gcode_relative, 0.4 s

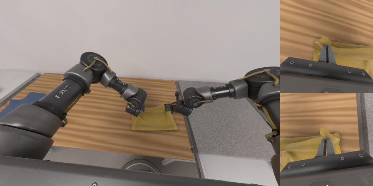R 544 -170 236, 58 13 -81, 21 -98 -1, 6. L 519 60 234, 59 -1 -81, 0 -100 1, 3. Base. Head 5 48. Camera 128 7 829, 67 6 -74, 9 -100 0

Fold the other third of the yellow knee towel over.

T1 G91 G1 X-15.0 Y-5.5 Z-5.9 A1.5 B-6.6 C8.8 S7.4
T2 G91 G1 X-14.7 Y-2.9 Z-4.8 A-0.4 B-6.7 C-8.8 S0.0
